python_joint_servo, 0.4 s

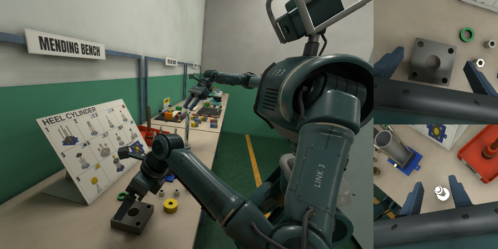R joints 80 75 -76 122 -90 55 1, 459 -221 240, 44 46 -77, 72 -69 0, 46. L joints 16 43 -19 114 -146 82 29, 488 298 69, 50 -1 -87, 0 -100 0, 107. Torso joints 409. Base. Camera 255 674 430, 22 -93 -30, -97 -24 5
right.servo_j([1.404, 1.306, -1.330, 2.135, -1.579, 0.967, 0.018])
right.gripper.move(0.046)
left.servo_j([0.271, 0.752, -0.331, 1.981, -2.554, 1.439, 0.514])
left.gripper.move(0.107)
torso.move(0.409)
base.move(0.000, 0.000, 0.000)

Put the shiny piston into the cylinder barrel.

right.servo_j([1.396, 1.307, -1.328, 2.134, -1.579, 0.963, 0.013])
left.servo_j([0.279, 0.754, -0.325, 1.991, -2.546, 1.457, 0.515])
torso.move(0.403)
